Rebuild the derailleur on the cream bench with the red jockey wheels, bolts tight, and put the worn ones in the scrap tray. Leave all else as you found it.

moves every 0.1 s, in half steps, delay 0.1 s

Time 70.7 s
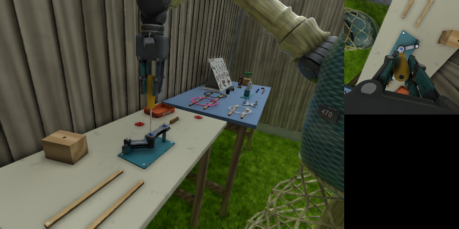C521 R487530382500600500408500539024e552430474

R499500498500608500500e519450459
R499500498500606500500
R502500499500606500500e521450452
R502500499500606500500
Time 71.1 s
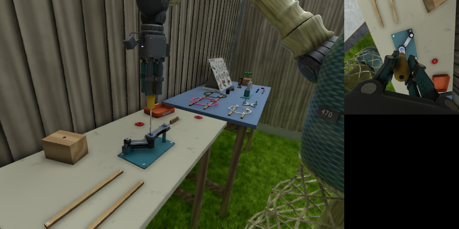C521 R487530382500600500466500594024e555419465

R502502499500608500500e521448439
R499500498502606499500
R499500498502606499500e523452430
R501500498500606500500
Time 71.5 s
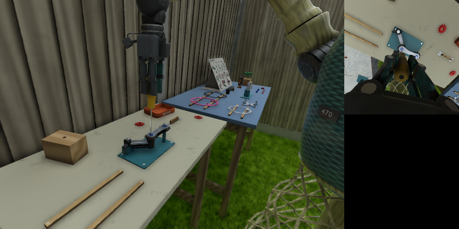C521 R487530382500600500546500589024e560407452

R502502499500600500500e525458425
R502502499500592500500
R499502498501580502500e518470436
R500504500502564501500
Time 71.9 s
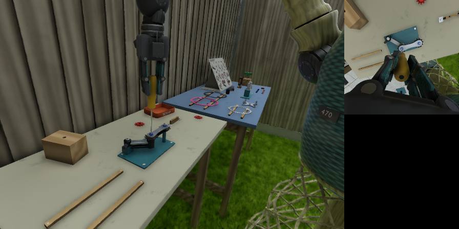C521 R488530382500600500594500534024e565399435

R500504500500546500500
R502504499500532500500
R500506500500518500500
R500510500
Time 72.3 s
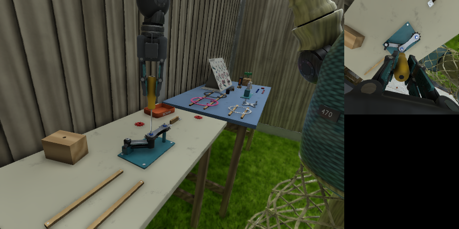C521 R488531382500600500600500502024e567395425

R500512500
hold
hold
R501506498500484500500
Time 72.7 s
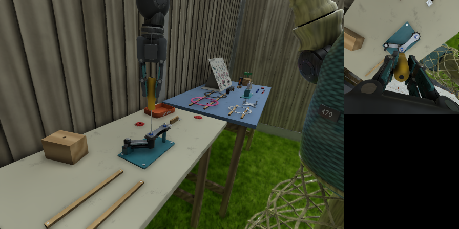C521 R488531382500600500600500500024e567395424

R501506498500464500500e493514540
R502506499498434499500
R501506502497406497500
R502506501497392497500e474542600
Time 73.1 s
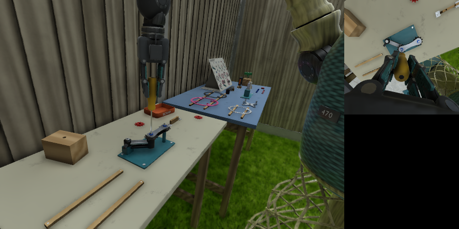C521 R488531382500600501593500537024e566397430

R502506501498390499500
R502506501498390499500e475554595
R502506501499392498500
R501506502499390498500e476560580
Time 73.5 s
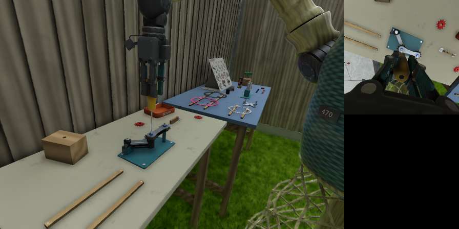C521 R488531382499600501536499593024e561406449

R501506502499390496500
R501506502499390496500e479560569
R501506504499390498500
R501506504499392498500e481556556
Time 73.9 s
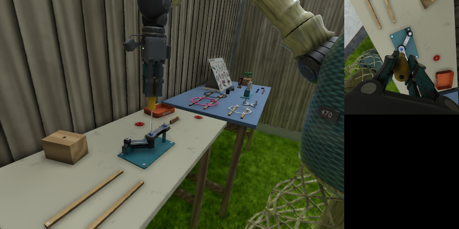C521 R488531382499600501456499590024e556418464

R501506502499392498500
R499506502499392498500e481554541
R499506502501390498500
R498506501500390500500e485550532
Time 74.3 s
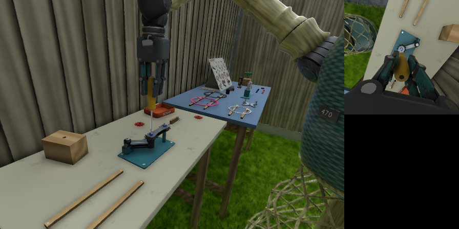C521 R488531383499600500404499528024e552429474

R498506501500392500500
R498506501500394500500e487544525
R498506501500396500500
R498506501500396500500e487540521
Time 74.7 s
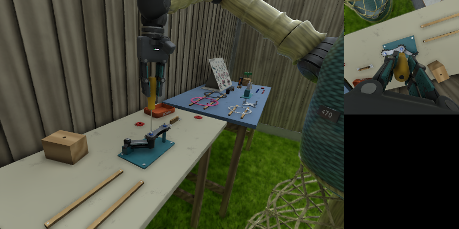C521 R488531383500600500414500449024e549439480

R498506501500396500500
R498504501500398500500e488538514
R498504499502396499500
R498504499500398500500e491532511
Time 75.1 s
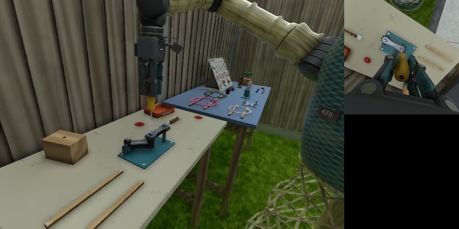C521 R487531382500600500475500403024e546447484

R499504498500396500500
R500504500501410502500e493526511
R500504500501430502500
R498504501500456500500
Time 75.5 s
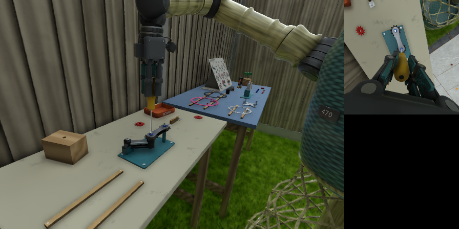C521 R487531382500600500545500410024e544454486

R498504501500482500500
hold
hold
R500500500
R500494500501504502500
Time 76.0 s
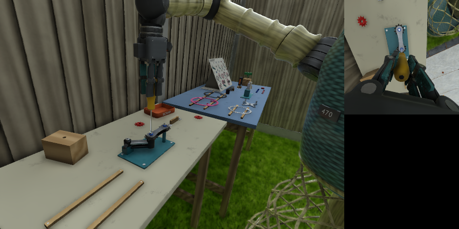C521 R487531382501600499557499418024e544455487

R500492500501516502500
R499494498501534502500e503490495
R499498498502564501500
R500500500500588500500e507474489
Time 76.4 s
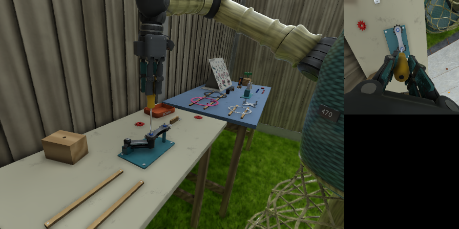C521 R487530382500600499545500411024e544454487

R501500498500600500500
R501502498500602500500e509468487
R499500498500600500500
R502500499500600500500e512466486
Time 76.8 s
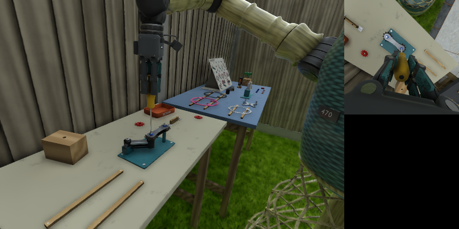C521 R487530382500600500474500403024e546447484

R502500499500602500500
R502500499500604500500e511462482
R500500500500606500500
R499502498500606500500e513458475
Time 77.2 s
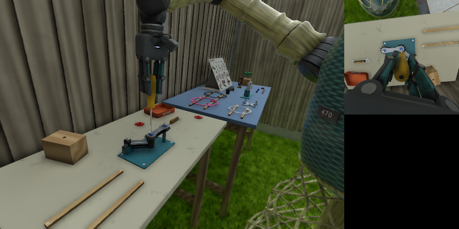C521 R487530382500600500413500450024e549439480

R501502498501608502500e515458473
R502500499502608499500
R502498499500606500500e517452466
R501500498500606500500
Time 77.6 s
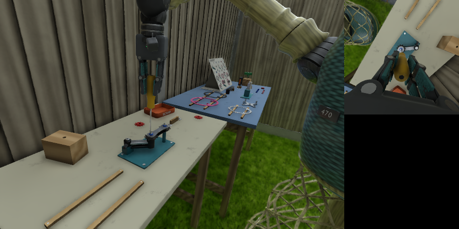C521 R487530382500600500404500530024e552430474

R501502498500606500500e517452459
R499500498500608500500
R500500500500606500500e521450452
R502500499500606500500
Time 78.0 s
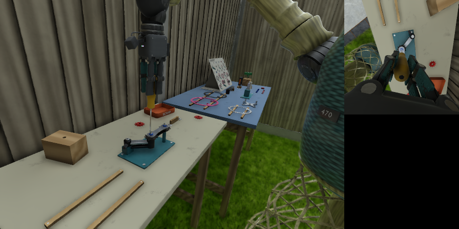C521 R487530382500600500457500590024e556419465

R502502499500608500500e522448441
R501500498502606499500
R501500498502606499500e523450430
R501500498500606500500
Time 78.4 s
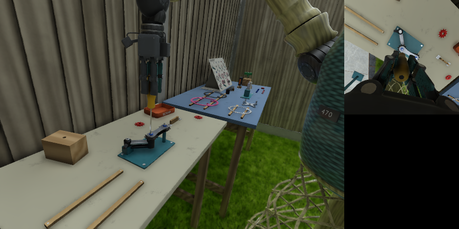C521 R488530382500600500536500593024e560408452

R500502500500600500500e525458425
R500502500500594500500
R501502498501580502500e520470435
R502504499502564501500
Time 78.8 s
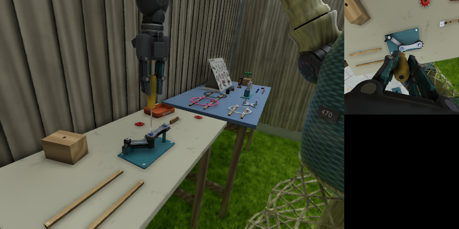C521 R487530382501600499591500541024e565399435

R500504500500546500500
R500504500500532500500
R500506500500518500500
R500510500
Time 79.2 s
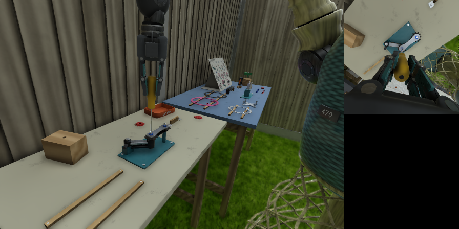C521 R488530382500600500600500504024e568395426

R500510500
R499508498
hold
hold
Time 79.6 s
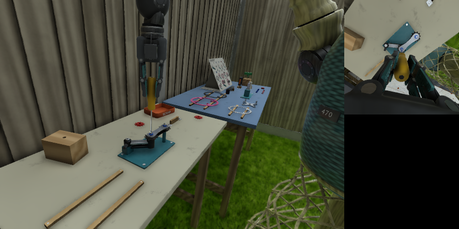C521 R487531382500600500600500501024e567395424

R502506499500486500500
R502506499498464499500e492514542
R502506499498432499500e485526574
R502506501498406499500
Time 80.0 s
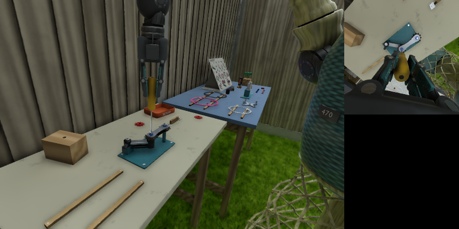C521 R488531382500600501599500513024e567396427

R502506501498394499500e476542601
R502504501498390499500
R501504502499390496500e474554594
R501504502499392496500
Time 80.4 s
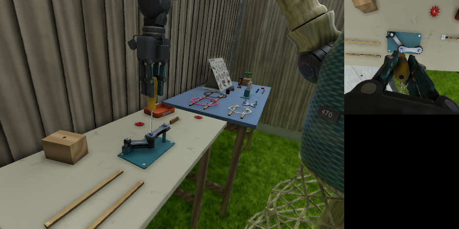C521 R488531382499600501563500578024e562403445

R502504501499392498500e477558582
R503504503499392498500
R501504504499392496500
R499506504499392496500e480558558
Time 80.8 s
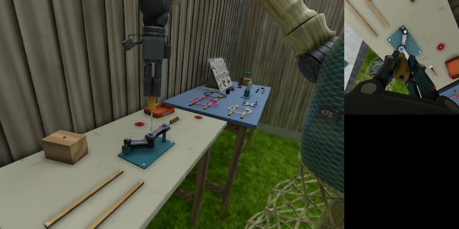C521 R488531382499600501484499599024e557415461

R501504502499394498500
R501504502501394498500e482552545
R499504502502392499500
R499504502501392498500e484550536
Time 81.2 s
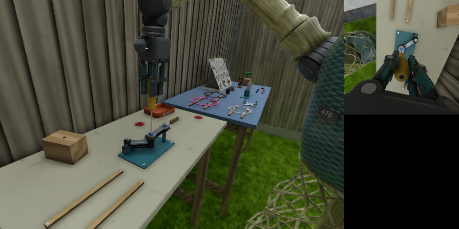C521 R488531383499600500417499556024e553427472

R498504501502394499500
R498504501502394499500e485542526
R498504501502394499500
R498504501502396499500e487538519
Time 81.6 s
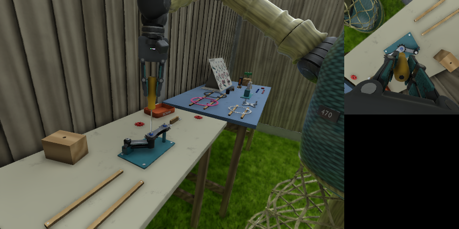C521 R488531383499600500403499477024e550437480

R498504499502398499500
R498504499502398499500e488534514
R498504499500400500500
R498504499500398500500e491530511
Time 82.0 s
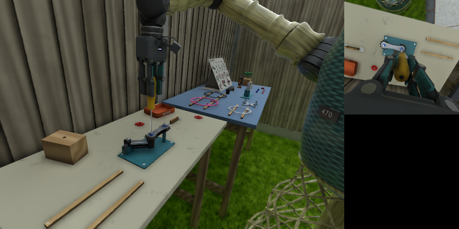C521 R487531383500600500449500414024e547446483

R499504498501398502500
R501504496501398502500e490530509
R499504496502410501500
R499504498500430500500
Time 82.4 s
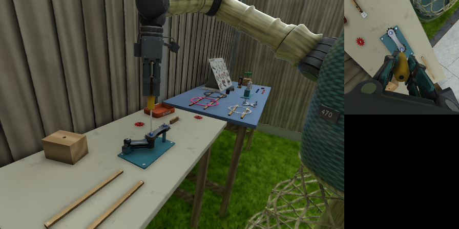C521 R487531382500600500524500403024e545452486

R500504500500456500500
hold
hold
hold
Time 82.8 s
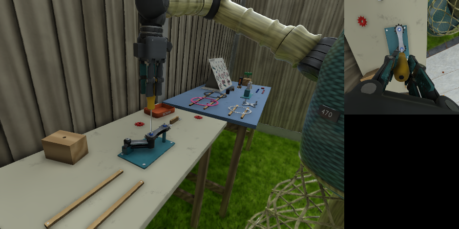C521 R487531382500600499556499417024e544455487

R499500498e500500500
R500494500
R500492500501516502500
R500494500501536502500
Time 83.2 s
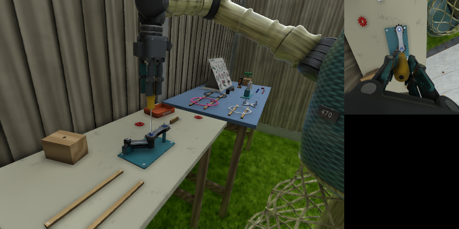C521 R487530382501600499555499416024e544455487

R501498498502564501500e504480493
R501500498500588500500
R499502498500598500500e509470489
R501500498500602500500
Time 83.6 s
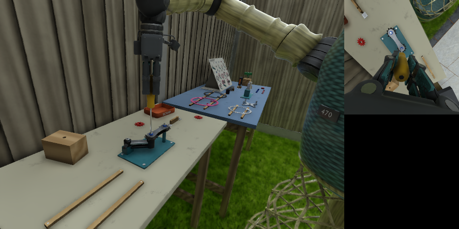C521 R487530382500600500503500400024e545451485

R501500498500602500500e511466486
R501500498500600500500
R500502500500602500500e512464484
R500500500500604500500
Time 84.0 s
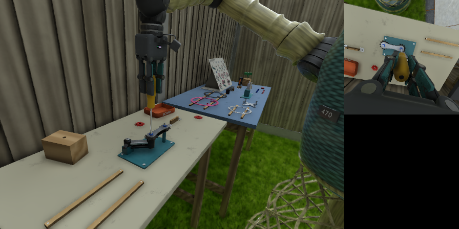C521 R487530382500600500432500426024e547443482

R502500499500606500500e513460479
R501500498501608502500
R501502498501606502500e515458473
R502500499500606500500
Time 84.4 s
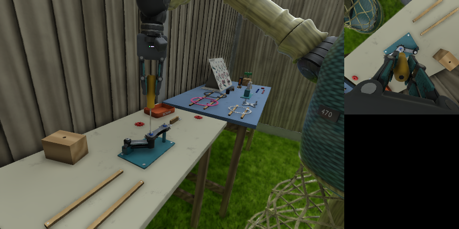C521 R487530382499600500400499499024e550434477

R500500500500606500500e515454468
R499498498500606500500
R501500498500606500500e517452459
R502502499500608500500
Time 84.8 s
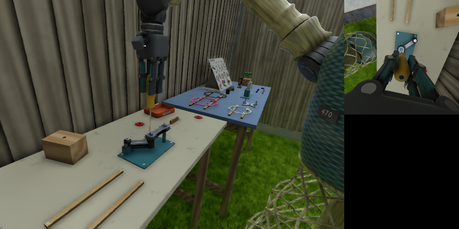C521 R487529382500600500431500572024e553424470

R502502499500608500500e521450452
R501500498500606500500
R499500498500606500500e523448439
R499500498500606500500
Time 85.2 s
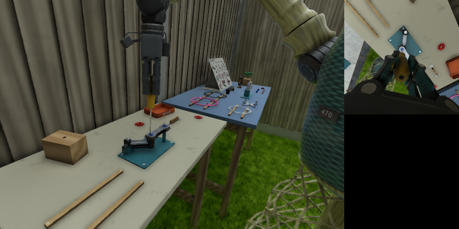C521 R487530382500600500507500600024e558413459

R502500499500604500500e523450432
R502500499500606500500
R502502499500602500500e523458424
R501502498502594499500
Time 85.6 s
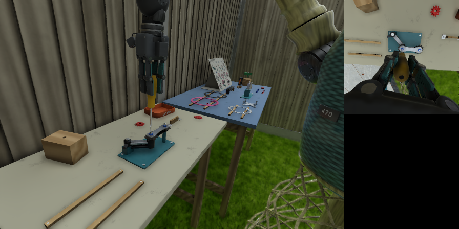C521 R488530382500600500577500564024e563402443

R499502498502580499500e518472436
R500502500500564500500
R500504500500546500500
R500504500500532500500
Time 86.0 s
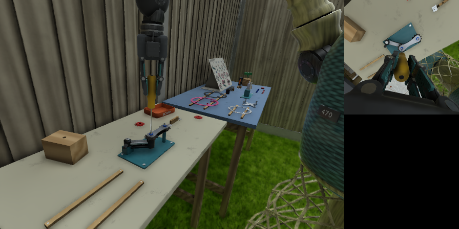C521 R487530382500600500599500512024e567396429

R501506498500518500500
R502510499
R501512502
R501512502500500500500
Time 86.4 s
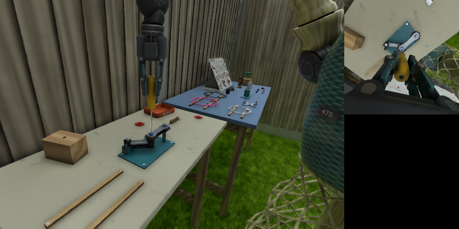C521 R488530382500600500600500500024e567395425

hold
hold
R500504500
R500498500
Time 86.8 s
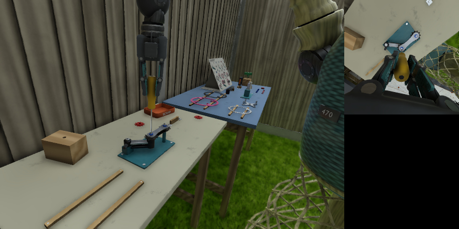C521 R488530382500600500600500500024e568395425

R500496500
R500496500
hold
hold
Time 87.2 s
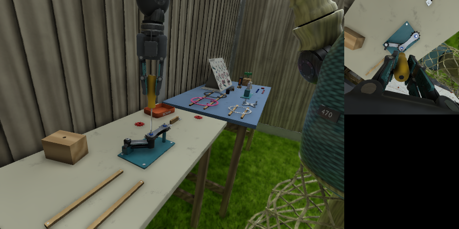C521 R488529382500600500600500500024e568395424

hold
R501504502
R501510502e495504506
R500514500e493506504
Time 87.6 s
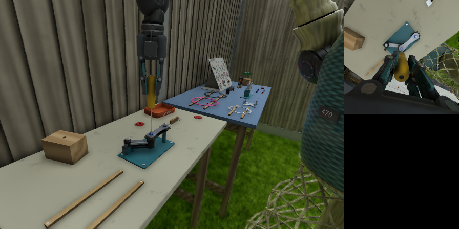C521 R488530382500600500600500500024e568395425

R499512498
hold
hold
R500506500500486500500
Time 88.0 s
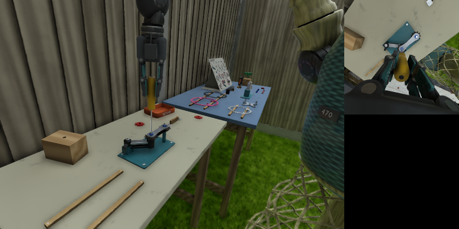C521 R487531382500600500600500501024e567395425

R500506500500464500500
R502506501499434498500e486522563
R502506501498406499500
R502506501498394499500e477540597
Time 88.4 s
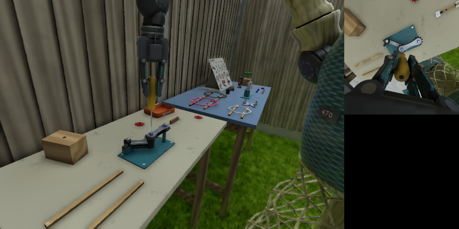C521 R488531382500600501593500537024e566397431

R502506501498392499500
R504506499498392499500e477552590
R504506501499390498500
R502506501499390498500e476558580
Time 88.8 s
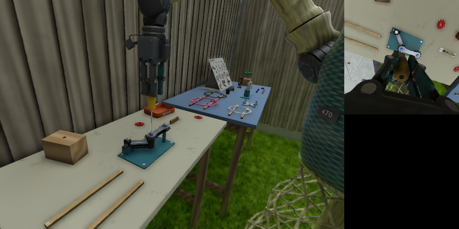C521 R488531382499600501536499593024e561406449

R501506504499392496500
R501504504499392496500e479560569
R501506504499392498500
R501506502499392498500e480554552
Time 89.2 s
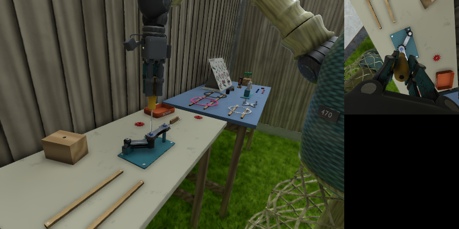C521 R488531383499600500456500590024e556418465

R501504502501392498500
R499504502501392498500e483552541
R499504502499392498500
R499504502500392500500e485548532
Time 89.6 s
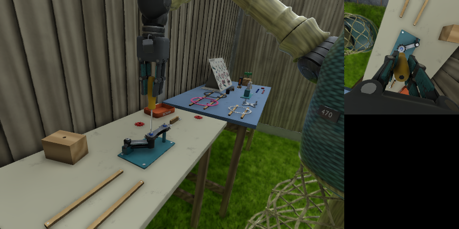C521 R488531383500600500404500527024e552429475

R498504501502394499500
R498504501502396499500e485540521
R498504499502396499500
R498504501502398499500e488536516
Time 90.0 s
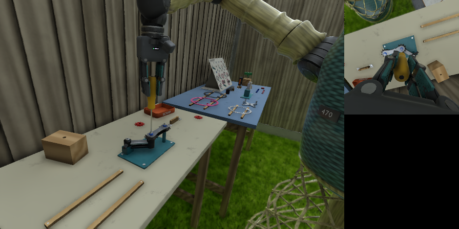C521 R487531383500600499414500449024e549439481

R498504499500398500500
R498504499500398500500e489532512
R499504498502398501500
R499504498501398502500e488532510
